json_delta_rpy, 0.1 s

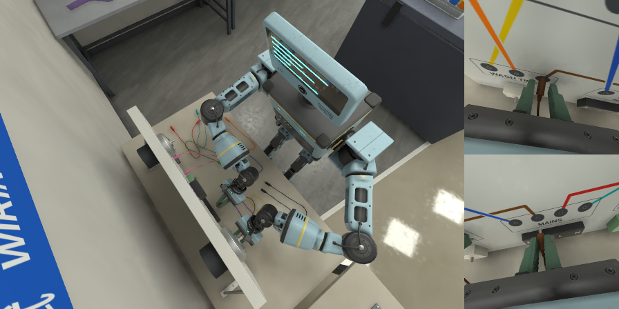R 570 60 151, 74 -1 -67, 0 -100 0, 11. L 607 225 147, 73 0 -69, 0 -100 0, 24. Base. Camera 609 219 1133, -22 -30 -93, -80 60 -1

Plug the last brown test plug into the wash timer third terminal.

{"right": {"grip": 0.00}, "left": {"grip": 0.27}}
